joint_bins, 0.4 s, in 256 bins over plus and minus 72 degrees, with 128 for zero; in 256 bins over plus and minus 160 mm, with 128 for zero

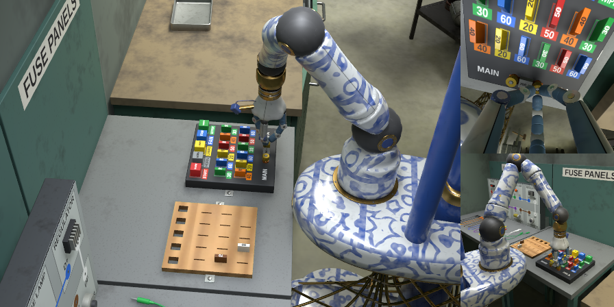R joints -29 34 -68 137 51 42 20, 327 -153 71, -1 0 -100, -13 -99 0, 8, tips 0 -12 146, 11 6 146, -10 6 147. Torso joints 517. Base. Camera 181 1155 1212, 14 -72 -68, -98 -20 1

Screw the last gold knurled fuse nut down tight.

141 116 145 128 111 118 64 15 128 128 128 128 128 128 128 128 128 128 128 128 128
